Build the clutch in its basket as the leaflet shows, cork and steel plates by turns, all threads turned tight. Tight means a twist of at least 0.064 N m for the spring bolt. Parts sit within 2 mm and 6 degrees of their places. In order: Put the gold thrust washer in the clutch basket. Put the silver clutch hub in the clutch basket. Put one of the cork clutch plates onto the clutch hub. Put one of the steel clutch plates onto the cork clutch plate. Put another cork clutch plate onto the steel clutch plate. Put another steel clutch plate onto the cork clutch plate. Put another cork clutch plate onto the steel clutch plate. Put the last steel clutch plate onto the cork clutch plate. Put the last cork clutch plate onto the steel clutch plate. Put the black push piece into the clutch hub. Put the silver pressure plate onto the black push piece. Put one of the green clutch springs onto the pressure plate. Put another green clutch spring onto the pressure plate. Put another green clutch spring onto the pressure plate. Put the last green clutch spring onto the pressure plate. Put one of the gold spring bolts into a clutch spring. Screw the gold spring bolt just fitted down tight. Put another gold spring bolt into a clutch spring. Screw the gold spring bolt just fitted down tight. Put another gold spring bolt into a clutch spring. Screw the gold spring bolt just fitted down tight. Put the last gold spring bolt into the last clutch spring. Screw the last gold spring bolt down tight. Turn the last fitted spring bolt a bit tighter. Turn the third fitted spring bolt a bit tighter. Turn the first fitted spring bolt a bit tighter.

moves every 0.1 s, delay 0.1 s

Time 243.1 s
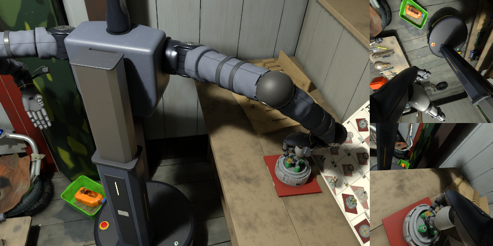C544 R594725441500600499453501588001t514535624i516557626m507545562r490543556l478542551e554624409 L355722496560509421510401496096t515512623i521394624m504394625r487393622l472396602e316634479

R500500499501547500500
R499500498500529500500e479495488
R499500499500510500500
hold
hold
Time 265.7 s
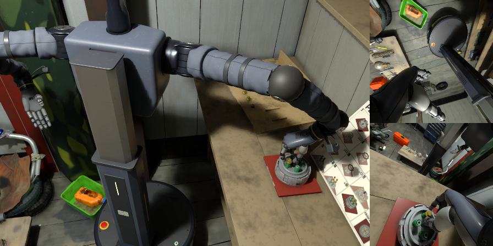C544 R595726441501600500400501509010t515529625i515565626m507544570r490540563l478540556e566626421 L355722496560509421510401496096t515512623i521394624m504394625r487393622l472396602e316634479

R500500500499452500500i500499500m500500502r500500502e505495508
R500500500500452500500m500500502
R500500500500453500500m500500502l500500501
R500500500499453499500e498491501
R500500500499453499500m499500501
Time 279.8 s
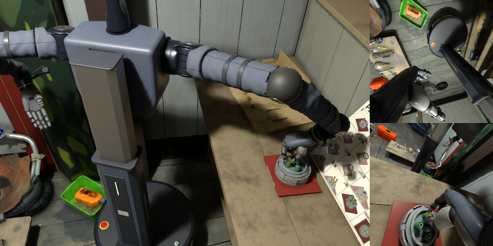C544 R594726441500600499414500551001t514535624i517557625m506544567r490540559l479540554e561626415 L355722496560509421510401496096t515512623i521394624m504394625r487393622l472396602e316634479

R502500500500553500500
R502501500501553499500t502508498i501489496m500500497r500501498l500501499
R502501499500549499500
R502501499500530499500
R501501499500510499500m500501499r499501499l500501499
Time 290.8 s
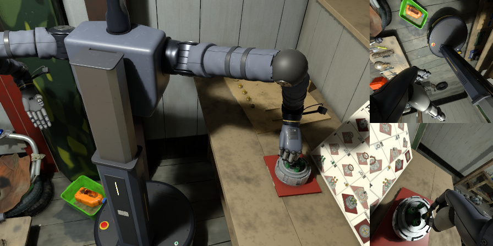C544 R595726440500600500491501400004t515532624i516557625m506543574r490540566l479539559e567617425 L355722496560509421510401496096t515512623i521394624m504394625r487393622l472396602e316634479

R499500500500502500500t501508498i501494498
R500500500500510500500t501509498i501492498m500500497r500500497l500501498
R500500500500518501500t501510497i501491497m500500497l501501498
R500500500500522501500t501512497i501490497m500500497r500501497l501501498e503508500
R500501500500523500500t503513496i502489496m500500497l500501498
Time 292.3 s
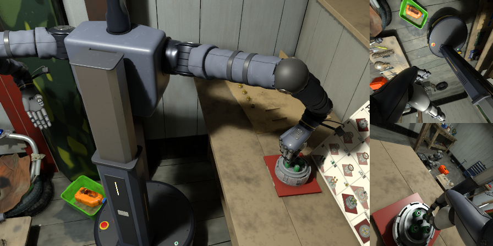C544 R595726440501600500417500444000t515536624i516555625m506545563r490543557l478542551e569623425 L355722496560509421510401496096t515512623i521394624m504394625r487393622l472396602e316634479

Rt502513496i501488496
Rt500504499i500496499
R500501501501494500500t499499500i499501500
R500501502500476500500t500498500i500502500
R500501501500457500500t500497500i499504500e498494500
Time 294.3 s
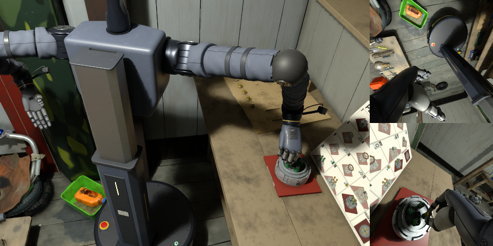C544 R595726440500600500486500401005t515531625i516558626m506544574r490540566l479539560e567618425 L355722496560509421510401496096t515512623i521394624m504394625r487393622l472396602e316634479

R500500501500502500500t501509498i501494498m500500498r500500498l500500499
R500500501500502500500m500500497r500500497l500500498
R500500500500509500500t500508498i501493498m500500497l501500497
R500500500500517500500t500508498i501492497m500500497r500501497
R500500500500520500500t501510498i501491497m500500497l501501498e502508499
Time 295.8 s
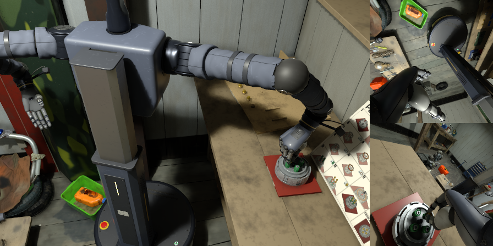C544 R595726440500600500417500444000t515536624i517555625m507545563r490543557l478542552e569624425 L355722496560509421510401496096t515512623i521394624m504394625r487393622l472396602e316634479

hold
Rt503513496i501488495
R499500502500499500500t501504499i500496499
R499500502500495500500t500499500i500501500
R499501501500476500500t500498500i500502500
R499501501500457499500t500497500i500503500e498491501
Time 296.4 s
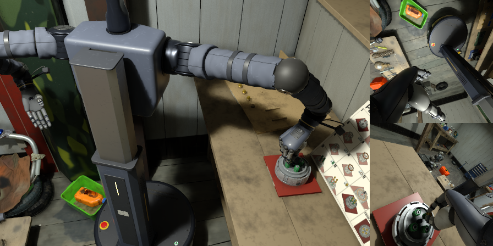C544 R595726440500600500427500432002t515534624i517557625m507545563r490542556l478542551e569623425 L355722496560509421510401496096t515512623i521394624m504394625r487393622l472396602e316634479

R500500501500448500500t500496500i500504500
R500500500500446500500t499496500i498506500m500498503r500500503l501499504
R500500500500447500500i498506500m500499503r500499504l500499503e492485497
R500499500500451500500t500499500i499503500m500499504r500497505l501498506
R500499500500470500500i499501500m500500507r500498504
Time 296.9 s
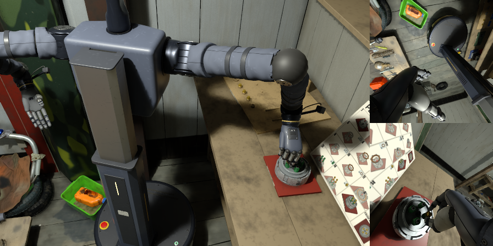C544 R595726441500600500516500401010t515529624i516564625m507544567r490541561l478540555e566615425 L355722496560509421510401496096t515512623i521394624m504394625r487393622l472396602e316634479

R500500501500490500500r500498503l500500503
Rm500500505r500500502l500500502
R500500500r500500502
R500500499500501500500t500504500i500496500r500501502
R500500499500507499500t500505500l500500501
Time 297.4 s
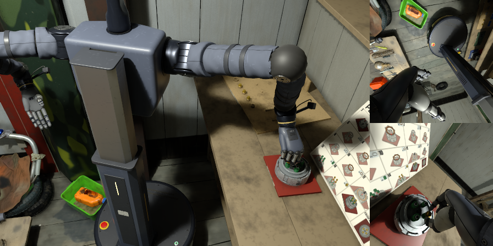C544 R595726441499600500524501403008t515530624i515564625m507543574r490540565l479539559e565614425 L355722496560509421510401496096t515512623i521394624m504394625r487393622l472396602e316634479

R500500500500515499500i501495500
R500500501500524500500t500499500i501495500r500500501e504510500
R500500500500530501500i500495500
R500500500500521501500t500501500i500499500
R500500501500508500500t501509498i501494498r500500499l501500499
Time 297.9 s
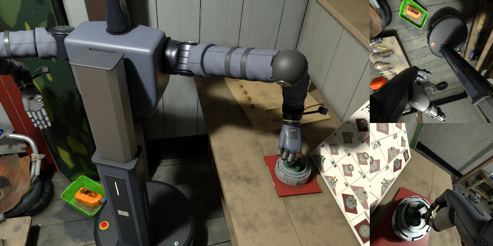C544 R595726441500600500485500401004t515531625i516558626m507543574r490540566l478539560e567618425 L355722496560509421510401496096t515512623i521394624m504394625r487393622l472396602e316634479

Rm500500498r500500497l501500498
R499500500500502500500t501508498i501493498m500500497l500500497
R500500500500509500500t500508498i501491497m500500497r500500497
R500500500500516500500t500509497m500500497l500500498
R500500500500519500500t501511497i502490496m500500497r500501498l500501498e502507499
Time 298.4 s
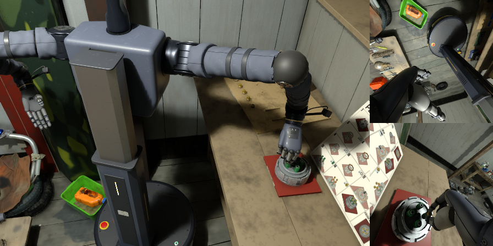C544 R595726441500600500474500404001t515534624i516557625m507544571r490540563l479539557e568618426 L355722496560509421510401496096t515512623i521394624m504394625r487393622l472396602e316634479

R500500500500521500500t502512496i502489496m500500497r500501498l500501498
R499500500501521500500t503513496i502488496m500500497r500501498l500501498
R499500501501521500500t505515495i502487495r499501498l500501498
R500500501500521500500
R500500501500521500500t506517494i502485494m500501498r500501498l500500498
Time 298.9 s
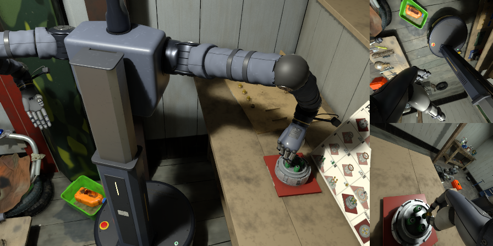C544 R595726441501600500438501422000t512534624i517556625m507544566r490541559l478541554e569621425 L355722496560509421510401496096t515512623i521394624m504394625r487393622l472396602e316634479

R499500501500521500500t506516495i501486495r500501498e500507497
R499500501501519501500t503516495i502484494m500501498r500501498l500500498
R499500502501511500500t502517494i502484493m500500498r500501498
R499500503500504500500
hold
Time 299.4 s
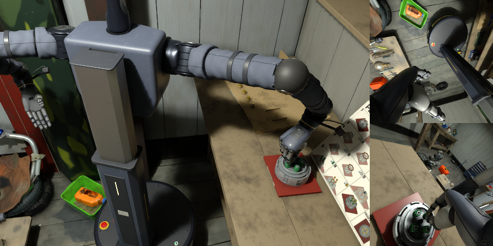C544 R595726440501600500417501444000t515537624i516555625m507545564r490543557l478541551e569624425 L355722496560509421510401496096t515512623i521394624m504394625r487393622l472396602e316634479

hold
R498500502501498500500t502512496i502488495
R498500502501494500500t501504499i501496499
R499500502500476500500t500499500i500501500
R499500502500457500500t500498500i500502500e498492501
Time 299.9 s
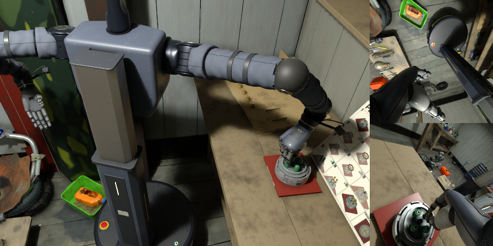C544 R595726440500600500422500437000t516536624i516556625m507545563r490543556l478541551e569623425 L355722496560509421510401496096t515512623i521394624m504394625r487393622l472396602e316634479

R499500501500449500500t499497500i499503500
R500500500500447500500t498496500i499504500
R500500500500446500500t499496500i499506500m500501503r500498503l500500503e492484497
R500500501500450500500m500499504r500497504l500499503
R500500501500469500500t500499500m499499508r500498506l501498506
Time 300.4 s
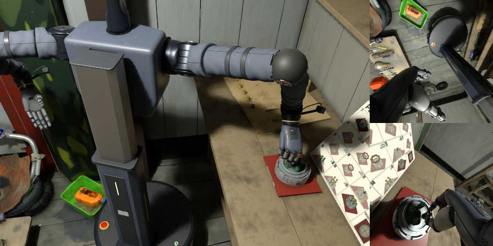C544 R595726441500600500516500401009t515530624i515563625m507545566r490541559l478541553e566615425 L355722496560509421510401496096t515512623i521394624m504394625r487393622l472396602e316634479

Rm499500505
Rm500501504r500499503l500500503
Ri500499500m500500502r500500502l500500502
R500499500500501500500t500504500i500496500m500499504r500500503l500500502
R499499500500507500500i500495500m500499503
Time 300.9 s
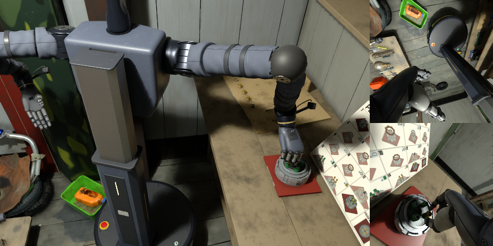C544 R595726441500600500524500403009t515530624i515564625m506544572r490540564l478539558e565614425 L355722496560509421510401496096t515512623i521394624m504394625r487393622l472396602e316634479

R500500500500515499500t500504500i500495500
R501500500500526500500t500502500i501495500e504510499
R500500500500533500500t500499500i501495500
R500501500500523500500t500503499i500497499
Rt501510497i501491496m500500498r500501498l501500499
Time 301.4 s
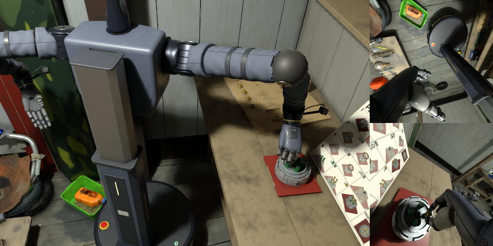C544 R595726441501600500482500402003t515533624i516558626m506543574r490540566l478539559e567618425 L355722496560509421510401496096t515512623i521394624m504394625r487393622l472396602e316634479

R500500501500502500500t501508498i501494497m500500497r500500497l501500497
R500500501500502500500t501508498i501493498m500500497r500500497
R500500500500508500500t501508498i501492498m500500497r500500497l500500498
R500500500501516500500t501509498i502490497m500500497l500501498
R500500500501519500500t502511497i502489496m500500497r500501498
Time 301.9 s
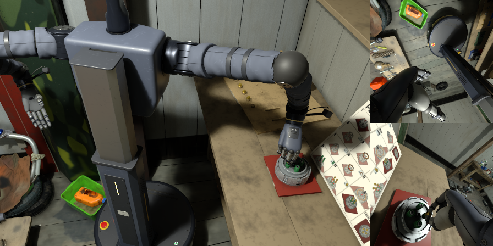C544 R595726441501600500471500404001t514534624i516557625m507544570r490540562l479539556e568619426 L355722496560509421510401496096t515512623i521394624m504394625r487393622l472396602e316634479

R499500500500520501500t502512496i502488495m500500497r500501498l500501498e501507498
R499500501500520501500t503514496i502487495m500500497r500501498
R500500501500520500500t504515495i502487495r499501498l500500498
R500500501500520500500t506516495i502486495m500501498r499501498l500500498
R500500501500520500500t507517494i502485494m500501498r500501498l500501498
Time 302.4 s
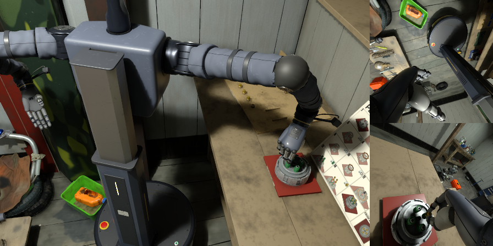C544 R595726441500600500434500425000t512535624i517556625m507544566r490542559l478541553e569622426 L355722496560509421510401496096t515512623i521394624m504394625r487393622l472396602e316634479

R499500501500520500500t507519494i501484494m500501498r500501498
R499500501500518500500
R499500502501511500500e499504497
R499500502501504500500
hold
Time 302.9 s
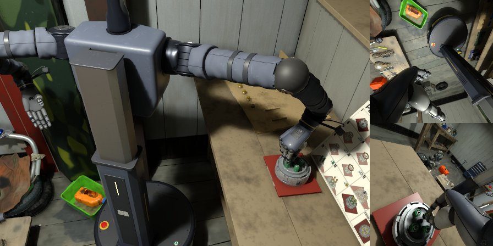C544 R595726440500600500417500444000t515537624i516556625m507545564r490543557l478542552e569623425 L355722496560509421510401496096t515512623i521394624m504394625r487393622l472396602e316634479

hold
R499500502500499500500t502512496i502488495m500500499r500500499l500500499
R499500502500495500500t501504499i501496499l500500499
R499500502500476500500t500499500i500501500m500500501r500500501l500500501
R499500501500457500500t500498500i500502500m500500501r500500501l500500501e498492501
R499500501500449500500t499497500i499503500
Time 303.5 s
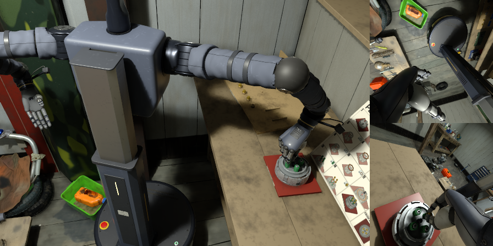C544 R595726441500600500427500432000t516536624i516556625m507545564r490543556l478542551e569622426 L355722496560509421510401496096t515512623i521394624m504394625r487393622l472396602e316634479

R500500500500447500500t499496500i499504500
R500500500500446500500t499496500i499506500m500500502r500498503l501498503e492484497
R500500500500450500500m500499506r500498504l500499503
R500500501500469500500i500503500m500499505r500497504l501498505
Rm499501504r500498503l501499504
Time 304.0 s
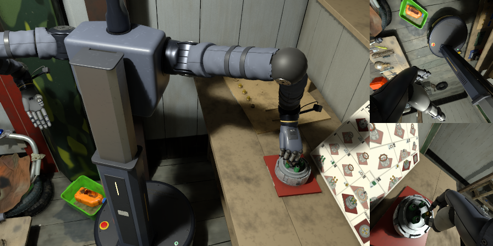C544 R595726441500600500521500402009t515530624i515564625m507544568r490541561l478540555e565614425 L355722496560509421510401496096t515512623i521394624m504394625r487393622l472396602e316634479

Rm499500502r500500502l501499504
Ri500499500m500500502r500500502l500500502
Rt500505500i500496500m500499504r500501503
R499499499500506500500i500495500l500500501
R500499499500516500500t499505500i500495500
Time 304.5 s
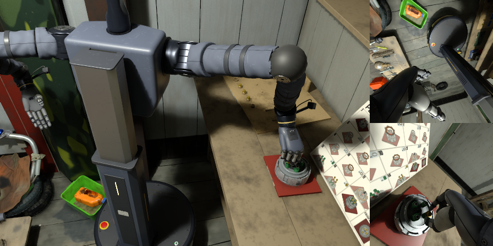C544 R595726441500600500524500403008t516531624i516563626m506544572r490539564l478539559e565614425 L355722496560509421510401496096t515512623i521394624m504394625r487393622l472396602e316634479

R501500500500531500500t499500500i500495500e505513499
R500501500500540500500i501495500
R500501500500528500500t500503499i500498499
R500500501500511500500t501510497i501493497m500500499r500500499l501500499
Rm500500497r500501498l501500498
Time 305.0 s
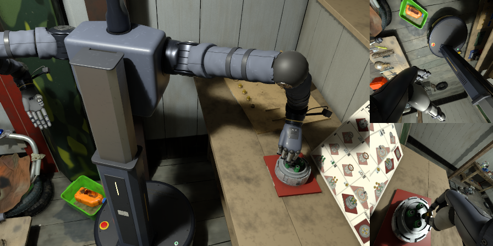C544 R595726441500600500475500403003t514533625i516557626m506544574r490540566l478539560e568619425 L355722496560509421510401496096t515512623i521394624m504394625r487393622l472396602e316634479

R499500500500502500500i501492498r500500497l501500497
R500500500500509500500t502509497i502491497m500500497r500500497
R500500500500518500500t502511497i502490496m500500497r500500497l500500498
R500500500500522500500t502512497i502489496m500500497l500500498
R500500501500522500500t503513496i501489496m500500497r500501498l500501498e501507498
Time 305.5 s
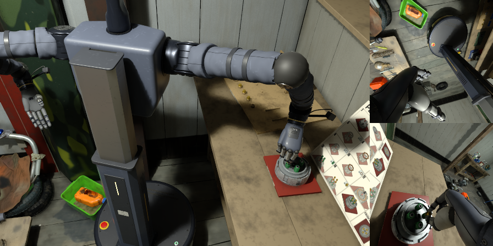C544 R595726441501600500455500411001t514534624i517557625m506544570r490540562l479539556e569620426 L355722496560509421510401496096t515512623i521394624m504394625r487393622l472396602e316634479

R500500501501522500500t504515496i501488496m500500497r500501498l500501498
R499500500501522500500t506515495i502487495m500500497r500501498l500501498
R499500501500522501500t507516495i502486495m500500497r500501498l500501498
R499500501500521501500t508518494i502485494r499501498l500501498
R499500501500513500500t508519493i502484493m500501498r499501498
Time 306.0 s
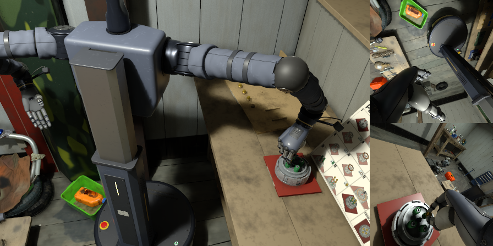C544 R595726441500600500424500434000t511535624i517556625m506544566r490542559l479541553e569623425 L355722496560509421510401496096t515512623i521394624m504394625r487393622l472396602e316634479

R499500502t503517494m500501498l500501499
hold
R499500502501500500500
hold
Rt502513496i502488496r500501499
